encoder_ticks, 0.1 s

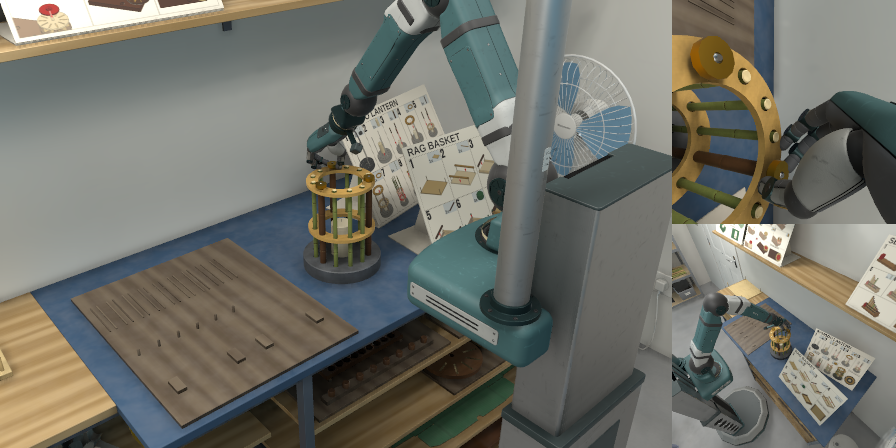R joints 4 28 113 -1 -51, 626 -55 1091, 19 -48 -86, 82 56 -13, 26, tips 17 32 123, 20 81 125, 4 64 125. Torso joints 778. Base. Camera -541 906 1764, 67 -56 -48, -65 -76 -2
2093,2362,3338,2034,1472,26,17,32,123,20,81,125,4,64,125,778,0,0,2048

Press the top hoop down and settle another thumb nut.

2093,2365,3334,2043,1499,11,19,61,110,20,55,119,4,50,120,778,0,0,2048
